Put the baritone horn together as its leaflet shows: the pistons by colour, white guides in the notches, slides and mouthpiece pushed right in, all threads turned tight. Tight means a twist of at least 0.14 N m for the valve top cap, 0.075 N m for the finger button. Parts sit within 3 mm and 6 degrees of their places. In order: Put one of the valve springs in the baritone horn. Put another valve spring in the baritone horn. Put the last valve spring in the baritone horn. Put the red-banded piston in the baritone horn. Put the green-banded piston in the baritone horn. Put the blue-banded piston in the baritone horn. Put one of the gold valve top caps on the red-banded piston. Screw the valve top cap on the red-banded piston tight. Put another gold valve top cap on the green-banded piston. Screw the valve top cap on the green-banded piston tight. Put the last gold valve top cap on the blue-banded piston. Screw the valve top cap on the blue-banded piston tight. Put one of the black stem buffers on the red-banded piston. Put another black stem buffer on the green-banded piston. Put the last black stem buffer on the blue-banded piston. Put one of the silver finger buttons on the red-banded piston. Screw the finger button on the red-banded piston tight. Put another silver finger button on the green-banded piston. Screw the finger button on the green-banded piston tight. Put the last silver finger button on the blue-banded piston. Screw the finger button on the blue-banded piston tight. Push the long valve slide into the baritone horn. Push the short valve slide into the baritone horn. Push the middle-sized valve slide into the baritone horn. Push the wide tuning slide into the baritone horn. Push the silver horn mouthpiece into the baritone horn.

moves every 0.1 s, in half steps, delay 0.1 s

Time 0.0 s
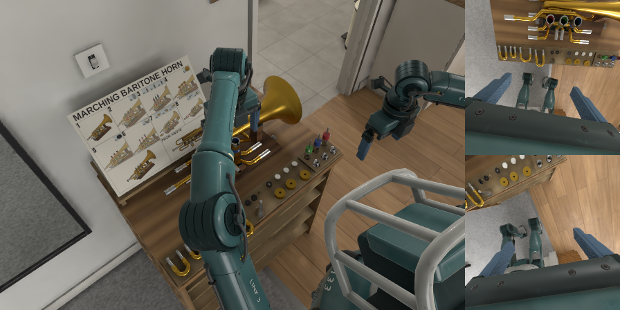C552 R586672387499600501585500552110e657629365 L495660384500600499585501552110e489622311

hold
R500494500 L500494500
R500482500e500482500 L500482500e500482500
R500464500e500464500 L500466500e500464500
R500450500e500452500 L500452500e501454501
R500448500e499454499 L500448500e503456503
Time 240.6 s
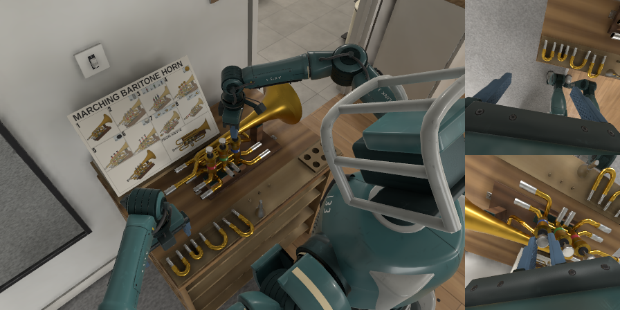C552 R494709432499600499470499405022e568643430 L455700332500600500577500564110e453647257

R501500501503622500500
R501500501503622500500
R501500501503622500500e497480491
R501498504501624499500
R503498503500622500500
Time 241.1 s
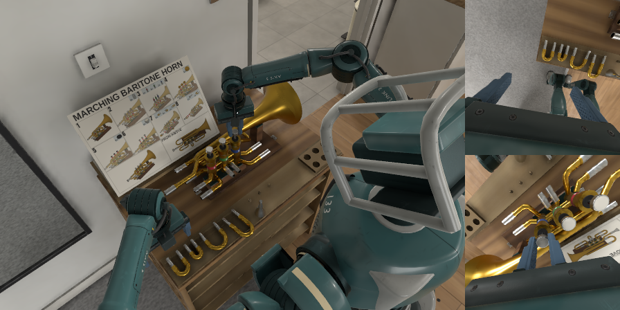C552 R494709432499600500401499483022e568639429 L455700332500600500577500564110e453647257

R501500501500622500500
R501500501503622500500
R501500501501622499500e492476486
R500498503501622499500
R501498504503614500500
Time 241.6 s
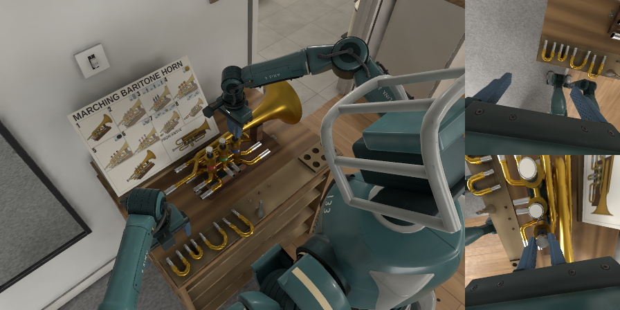C552 R494709432499600499439500579022e567634426 L454700332500600500577500564110e453647257

R501498504503574500500
R500498503501530501500
hold
hold
R500498503501498499510
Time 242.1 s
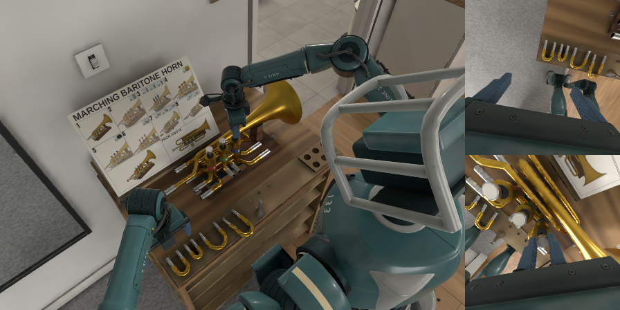C552 R494709432499600499480501598022e566632424 L455700332500600500577500564110e453647257

R500498503501498499505
hold
R501500499
hold
hold
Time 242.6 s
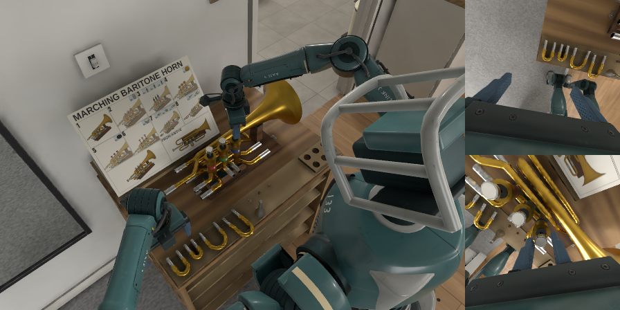C552 R494709432500600500479500598032e565632424 L455700332500600500577500564110e453647257

hold
hold
R500500500499492501500
R500500500499452501500
R500502500500410500500
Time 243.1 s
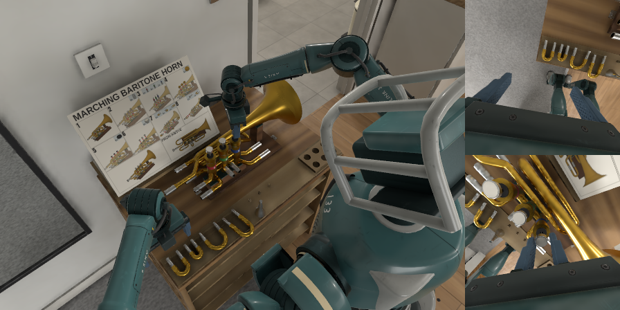C552 R494709432499600499474500597027e566632425 L455700332500600500577500564110e453647257

R500502500500386500500
R500500500499382499500
R500500500499380499500
R499500499500380500500
R499500499500380500500
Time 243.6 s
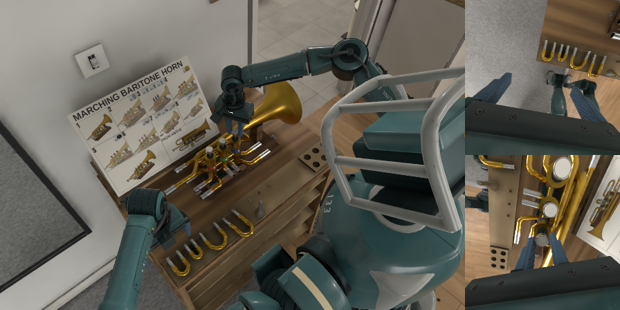C552 R494709432500600500404500529027e567636427 L455700332500600500577500564110e453647257

R500500500500380500500
R500500500499380499500
R500502500499382499500e503510503
R500500500500382500500
R500500500500380500500
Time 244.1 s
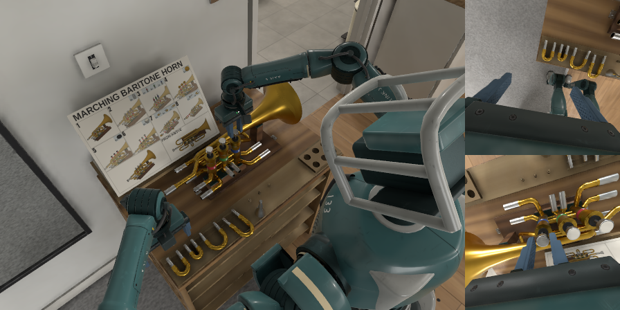C552 R494709432500600500429500430027e568640429 L455701332500600500577500564110e453647257

R500500500499380499500
R500502500499380499500
R500500500497380500500
R500500500499380499500
R500500500500380500500
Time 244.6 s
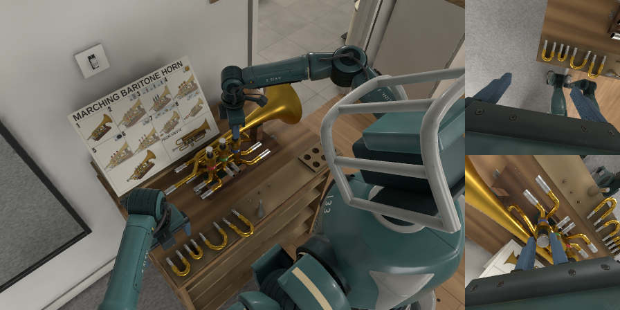C552 R494709432500600499528500404027e569644430 L455700332500600500577500564110e453647257

R499500499500382500500e501504501
R500500500499382499500
R499500499499380499500
R499500499499380499500
R500500500500388500491
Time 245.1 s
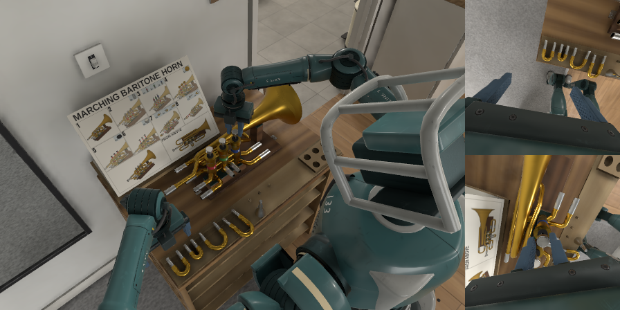C552 R494709432500600500595500468027e569646431 L455700332500600500577500564110e453647257

R500500500499430501500
R500502500500472500500
R500502500
R500500500500508500500
R501500501500548500495
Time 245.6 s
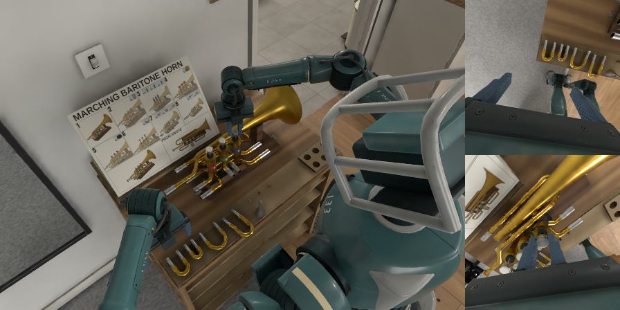C552 R494709432499600500598501522022e569648431 L455700332500600500577500564110e453647257

R501502501500592500500e497488497
R500502500500616500500
R500500500500618500500
R500500500501620501500
R500500500501620501500
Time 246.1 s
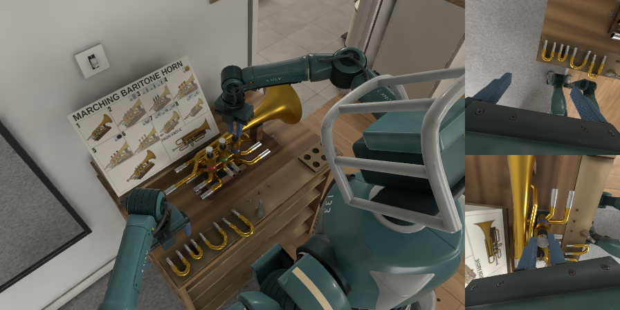C552 R494709432500600499580500440022e569646431 L455700332500600500577500564110e453647257

R500500500501620501500
R499500501501620501500
R499500501501620501500e497482494
R499500501503618500500
R500500503503620500500
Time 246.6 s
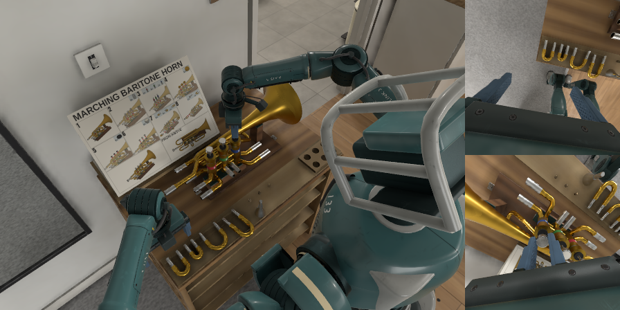C552 R494709432499600499485499401022e569643430 L455700332500600500577500564110e453647257

R500500503503620500500
R500500503503622500500
R500500503503620500500
R500500503503620500500
R503500503503618500500e495480491
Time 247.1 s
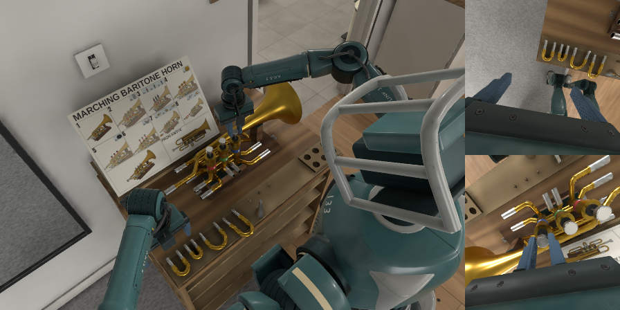C552 R494709432499600499406499466022e568640429 L455700332500600500577500564110e453647257

R503500503501620499500
R503500503500620500500
R503500503500620500500
R503500503503622500500
R501500504501622499500
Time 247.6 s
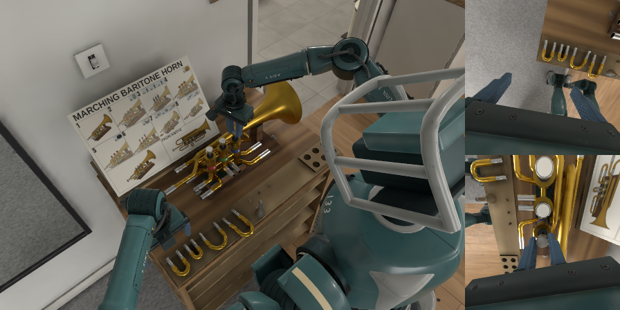C552 R494709432499600499425500566022e567636427 L455700332500600500577500564110e453647257

R501500504501612499500
R501500504503572500500
R503500503503530500500
hold
hold
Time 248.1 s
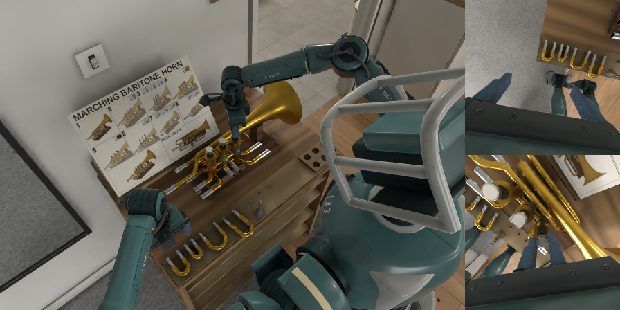C552 R494709432499600499481501598022e566633425 L455700332500600500577500564110e453647257

R501500504501498499510
R501500504501498499505
R500500500500492500500
R500500497500452500500
R501500499500408500500e503508506
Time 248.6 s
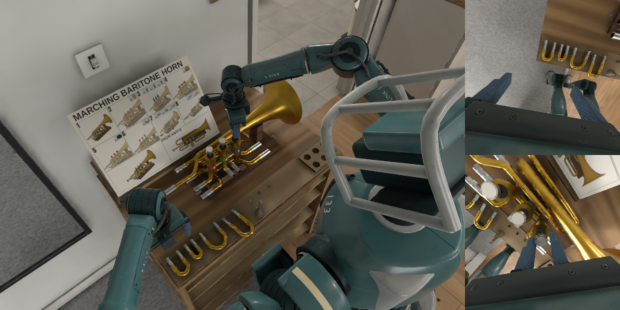C552 R494709432499600500479500598027e566633425 L455700332500600500577500564110e453647257

R500500500500384500500
R500500500499382499500
R499500499499380499500
R500502500500380500500
R500500500500382500500
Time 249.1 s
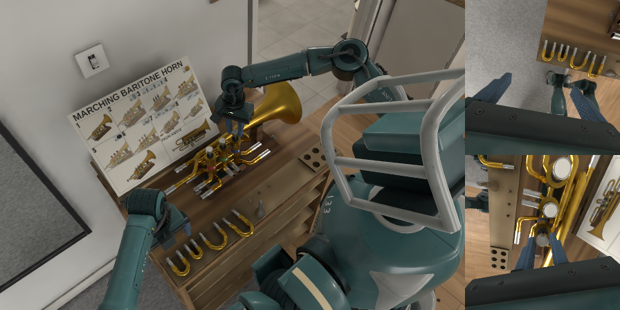C552 R494709432499600500405500530027e567637427 L455700332500600500577500564110e453647257

R500500500499380499500
R499500499499380499500
R500500500500380500500e503510506
R500500500500380500500
R500500500500380500500
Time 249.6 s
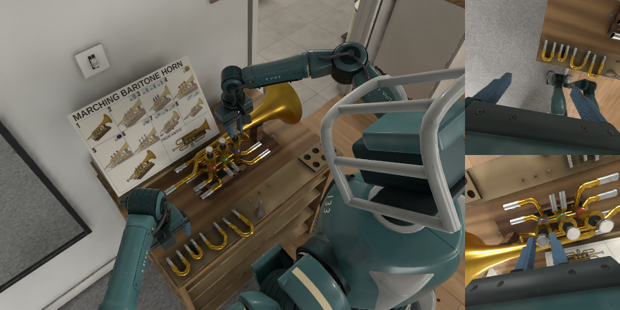C552 R494709432499600500428500430027e568641429 L455700332500600500577500564110e453647257

R500502500499380499500
R500500500499382499500
R500500500499382499500
R499500499499382499500e501506501
R499500499497380500500
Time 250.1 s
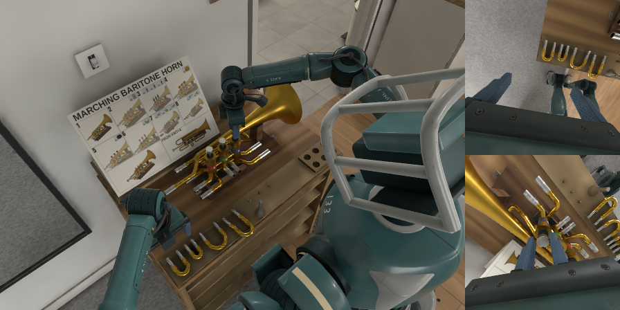C552 R494709432500600500526500404027e569644430 L455700332500600500577500564110e453647257

R499500499499380501500
R501502501500380500500
R500500500500380500500
R500500500499380499500
R500500500499388499491
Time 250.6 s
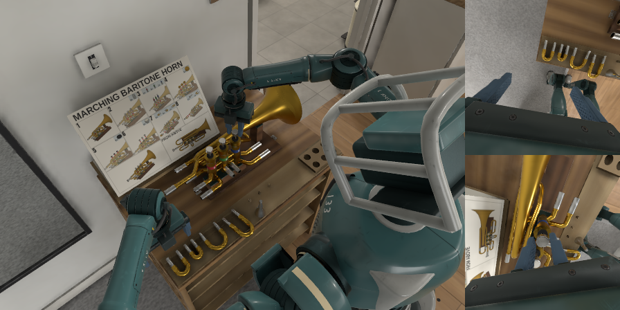C552 R494709432499600500597501477027e569647431 L455700332500600500577500564110e453647257

R500500500500428500500
R500500500500472500500
hold
R500500500500508500500
R500500500500548500495e497490497
